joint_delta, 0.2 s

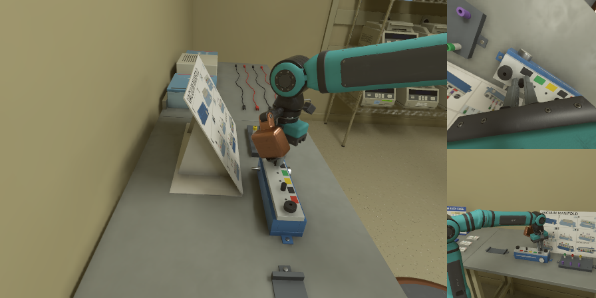R joints 49 -1 109 0 72 -81, 433 -435 82, 0 0 -100, -53 85 0, 11. Base. Camera 745 104 468, -24 -82 -52, -97 25 6

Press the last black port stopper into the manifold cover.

R500502505500493501489 B500500500
